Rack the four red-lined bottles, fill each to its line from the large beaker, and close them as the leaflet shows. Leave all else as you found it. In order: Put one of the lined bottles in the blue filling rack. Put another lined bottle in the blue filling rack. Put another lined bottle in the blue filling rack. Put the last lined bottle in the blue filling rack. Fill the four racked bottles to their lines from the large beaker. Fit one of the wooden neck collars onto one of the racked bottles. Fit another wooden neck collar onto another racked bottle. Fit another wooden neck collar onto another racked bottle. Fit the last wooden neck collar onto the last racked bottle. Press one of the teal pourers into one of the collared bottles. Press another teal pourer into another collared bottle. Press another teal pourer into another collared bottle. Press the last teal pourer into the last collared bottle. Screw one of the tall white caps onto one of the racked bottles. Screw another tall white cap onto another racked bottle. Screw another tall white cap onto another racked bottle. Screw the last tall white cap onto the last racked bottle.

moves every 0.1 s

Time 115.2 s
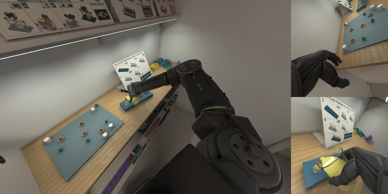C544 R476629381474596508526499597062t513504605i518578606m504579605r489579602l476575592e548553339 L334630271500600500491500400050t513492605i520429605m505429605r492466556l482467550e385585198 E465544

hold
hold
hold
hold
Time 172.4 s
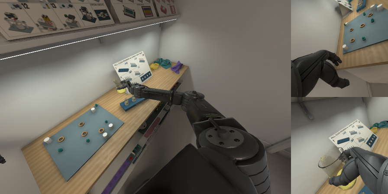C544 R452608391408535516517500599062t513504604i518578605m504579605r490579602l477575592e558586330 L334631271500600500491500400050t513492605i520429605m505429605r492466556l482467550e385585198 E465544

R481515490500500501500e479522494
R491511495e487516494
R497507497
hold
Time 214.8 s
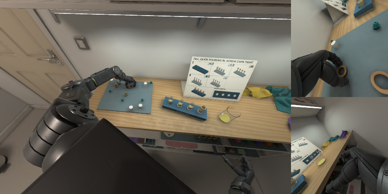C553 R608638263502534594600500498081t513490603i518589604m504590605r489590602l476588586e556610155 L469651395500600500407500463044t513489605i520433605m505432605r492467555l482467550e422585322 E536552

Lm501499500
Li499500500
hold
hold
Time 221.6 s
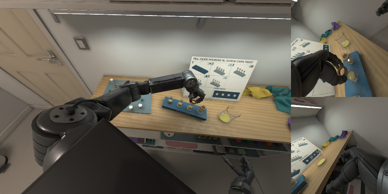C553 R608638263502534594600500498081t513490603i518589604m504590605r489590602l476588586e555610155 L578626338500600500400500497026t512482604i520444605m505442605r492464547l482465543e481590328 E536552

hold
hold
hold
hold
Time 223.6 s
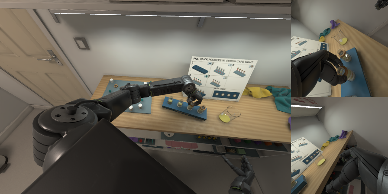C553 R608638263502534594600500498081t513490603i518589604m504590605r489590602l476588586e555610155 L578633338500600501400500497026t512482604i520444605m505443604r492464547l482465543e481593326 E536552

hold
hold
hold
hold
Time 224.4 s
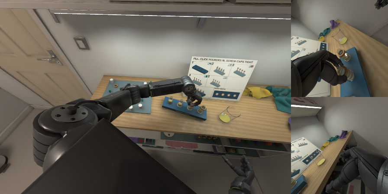C553 R608638263502534594600500498081t513490603i518589604m504590605r489590602l476588586e555610155 L578634338500600501400500497026t512482604i520444605m505443604r492464547l482465543e481593326 E536552

hold
hold
hold
hold
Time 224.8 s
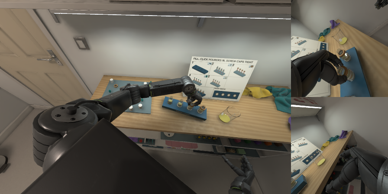C553 R608638263502534594600500498081t513490603i518589604m504590605r489590602l476588586e555610155 L578634338500600501400500497026t512482604i520444605m505443604r492464547l482465543e481593326 E536552

hold
hold
hold
hold
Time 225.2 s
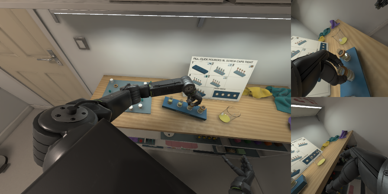C553 R608638263502534594600500498081t513490603i518589604m504590605r489590602l476588586e555610155 L578634338500600501400500497026t512482604i520444605m505443604r492464547l482465543e481593326 E536552

hold
hold
hold
Lt500487497i499506498m500506498
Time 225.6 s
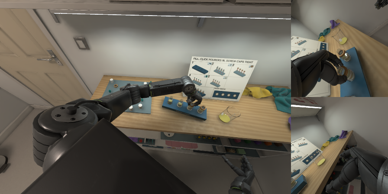C553 R608638263502534594600500498081t513490603i518589604m504590605r489590602l476588586e555610155 L578634338500600501400500497026t512482604i520444605m505443604r492464547l482465543e481593326 E536552

hold
hold
hold
hold
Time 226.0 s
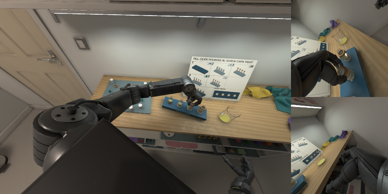C553 R608638263502534594600500498081t513490603i518589604m504590605r489590602l476588586e555610155 L578634338500600501400500497026t512482604i520444605m505443604r492464547l482465543e481593326 E536552

hold
hold
hold
hold
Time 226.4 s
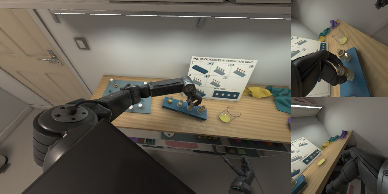C553 R608638263502534594600500498081t513490603i518589604m504590605r489590602l476588586e555610155 L578634338500600501400500497026t512482604i520444605m505443604r492464547l482465543e481593326 E536552

hold
hold
hold
hold
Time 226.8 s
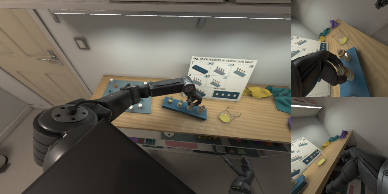C553 R608638263502534594600500498081t513490603i518589604m504590605r489590602l476588586e555610155 L578634338500600501400500497026t512482604i520444605m505443604r492464547l482465543e481593326 E536552

hold
hold
Lt502487498i500506499
hold
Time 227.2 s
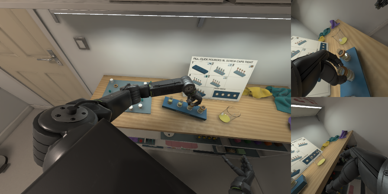C553 R608638263502534594600500498081t513490603i518589604m504590605r489590602l476588586e555610155 L578634338500600501400500497026t512482605i520444605m505443604r492464547l482465543e481593326 E536552

hold
hold
hold
hold
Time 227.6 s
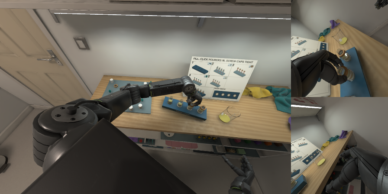C553 R608638263502534594600500498081t513490603i518589604m504590605r489590602l476588586e555610155 L578634338500600501400500497026t512482605i521444605m505443604r492464547l482465543e481593326 E536552

hold
hold
hold
hold
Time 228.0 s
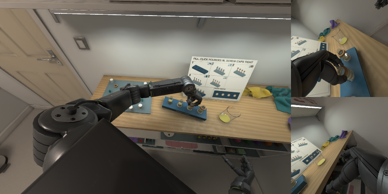C553 R608638263502534594600500498081t513490603i518589604m504590605r489590602l476588586e555610155 L578634338500600501400500497026t512482605i521444605m505443604r492464547l482465543e481593326 E536552

hold
hold
hold
hold
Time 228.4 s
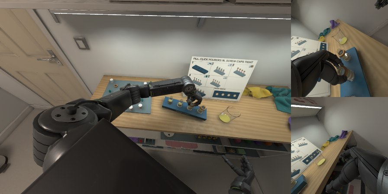C553 R608638263502534594600500498081t513490603i518589604m504590605r489590602l476588586e555610155 L578634338500600501400500497026t512482605i521444605m505443604r492464547l482465543e481593326 E536552

hold
hold
hold
hold
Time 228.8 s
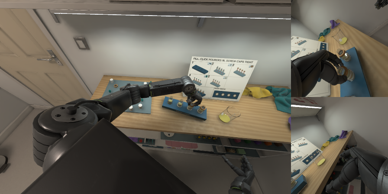C553 R608638263502534594600500498081t513490603i518589604m504590605r489590602l476588586e555610155 L578634338500600501400500497026t512482605i521444605m505443604r492464547l482465543e481593326 E536552

hold
hold
hold
hold
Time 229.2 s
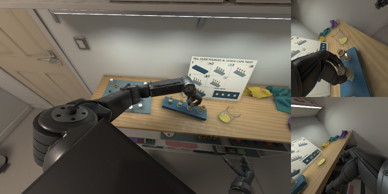C553 R608638263502534594600500498081t513490603i518589604m504590605r489590602l476588586e555610155 L578634338500600501400500497026t512482605i521444605m505443604r492464547l482465543e481593326 E536552

hold
hold
hold
hold
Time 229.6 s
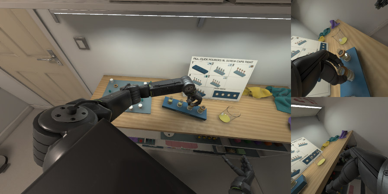C553 R608638263502534594600500498081t513490603i518589604m504590605r489590602l476588586e555610155 L578634338500600501400500497026t512482605i521444605m505443604r492464547l482465543e481593326 E536552

hold
hold
hold
hold
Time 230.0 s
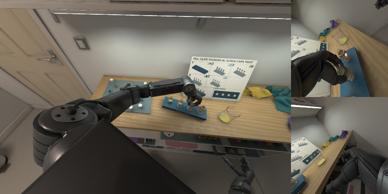C553 R608638263502534594600500498081t513490603i518589604m504590605r489590602l476588586e555610155 L578634338500600501400500497026t512482605i521444605m505443604r492464547l482465543e481593326 E536552

Lt501492498i499504499m500503499
L499498499t500499500i500501500m500501500
L499497499t500501500i500499500m500499500
L499495499t500501500i500498500m500498500
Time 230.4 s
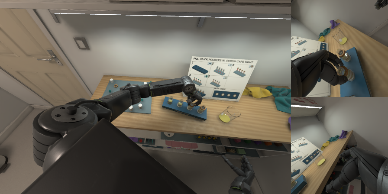C553 R608638263502534594600500498081t513490603i518589604m504590605r489590602l476588586e555610155 L578634338500600501400500497029t512484605i521443605m505441605r492464547l482465543e481593326 E536552

L499489500t500501500i500498500m500498500
L499481500t500502500i500497500m500497500
L498468500t500506500i500491500m500493500r500500501l500501502
L496457500m500493500r500501503
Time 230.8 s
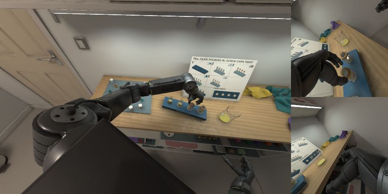C553 R608638263502534594600500498081t513490603i518589604m504590605r489590602l476588586e555610155 L578628338500600501400500497039t512488605i521436606m505436605r492464548l482465544e481592327 E536552

L486451503t501503500i499494500r500503504l501502505
L473453507r500501505l500500503e478482517
L457465512l500500503e462486517
L445479516r500500502
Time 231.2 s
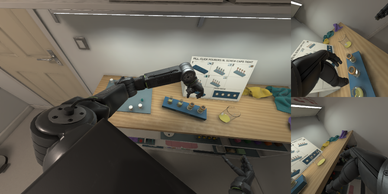C553 R607638263502534594600500498081t513490603i518589604m504590605r489590602l476588586e555610155 L570614340501600502400501497044t513489605i520433606m505433605r492466553l482466548e476587331 E536552

L438490518r500500503l501501502
L436496519l501501502
L441499517l500500501
L449500515l500500501
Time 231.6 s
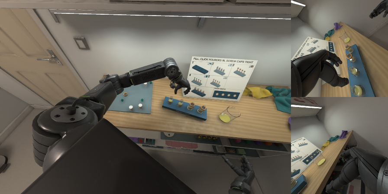C553 R608638263502534594600500498081t513490603i518589604m504590605r489590602l476588586e555610155 L552613346501600502400501497044t513489605i520433606m505433605r492466555l482467550e459586334 E536552

L460500511
L470501508
L481500504
hold
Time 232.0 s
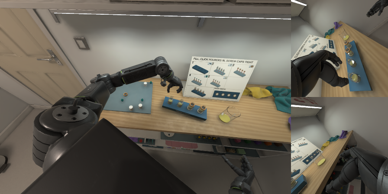C553 R608638263502534594600500498081t513490603i518589604m504590605r489590602l476588586e555610155 L544613349501600501400501497044t513489605i520433606m505433605r492466556l482467550e449584333 E536552

hold
hold
hold
hold
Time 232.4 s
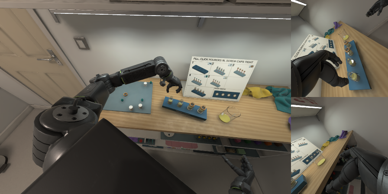C553 R608638263502534594600500498081t513490603i518589604m504590605r489590602l476588586e555610155 L543613349500600501400500497044t513489605i520433606m505433605r492466556l482467550e448584333 E536552

L499499500
hold
hold
hold
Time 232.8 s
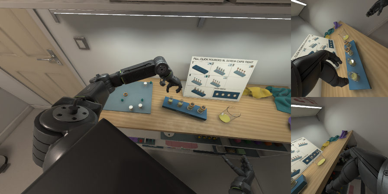C553 R608638263502534594600500498081t513490603i518589604m504590605r489590602l476588586e555610155 L542613349500600501400500497044t513489605i520433606m505433605r492466556l482467550e448584333 E536552

L497501501500499499500
L493505504498497497500e493508494
L487510509496494495500e488516489
L479515515495490494500e482524482
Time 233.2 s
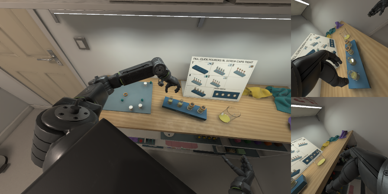C553 R608638263502534594600500498081t513490603i518589604m504590605r489590602l476588586e555610155 L540615351503600499400503493044t513489605i520433606m505433605r492466556l482467550e446586332 E536552

L468522522494485493500e475529476
L455529528494481494500e468532469
L440535533494478494500e462532463
L424540536495475496500e457529457
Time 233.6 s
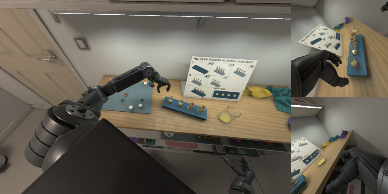C553 R608638263502534594600500498081t513490603i518589604m504590605r489590602l476588586e555610155 L530622358510599494403509477044t513489605i520433606m505433605r492466556l482467550e438595324 E536552

L409542536496472499500e452524453
L396542534498471502500e451517450
L388539530500472505500e451510451
L385533525502474508500e453503453
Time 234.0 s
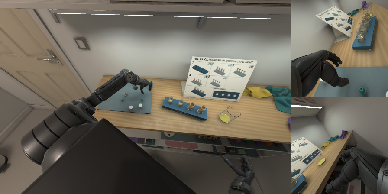C553 R608638263502534594600500498081t513490603i518589604m504590605r489590602l476588586e555610155 L497636370513599494416508447044t513489605i520433606m505433605r492466556l482467550e423602309 E536552

L389526519503477510500e458497458
L399518514503480511500e463492464
L416511509503484510500
L436506505503488508500
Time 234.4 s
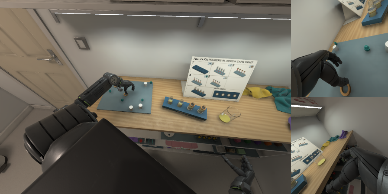C553 R608638263502534594600500498081t513490603i518589604m504590605r489590602l476588586e556610155 L467642375505600498428502431044t513489605i520433606m505433605r492466556l482467550e411600297 E536552

L459503502502493506500
hold
hold
hold
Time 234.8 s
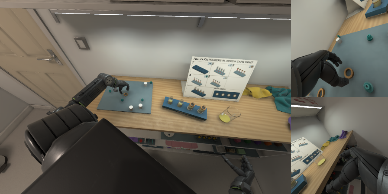C553 R608638264502534594600500498081t513490603i518589604m504590605r489590602l476588586e556610155 L459643375501600500431500428044t513489605i520433606m505433605r492466556l482467550e408599294 E536552

hold
hold
hold
hold
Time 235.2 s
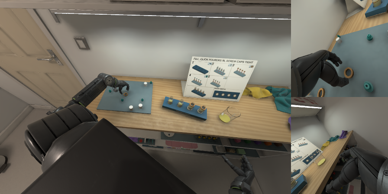C553 R608638263502534594600500498081t513490603i518589604m504590605r489590602l476588586e556610155 L459643375500600500431500428044t513489605i520433606m505433605r492466556l482467550e408599294 E536552

L501499499
L502499499
hold
hold
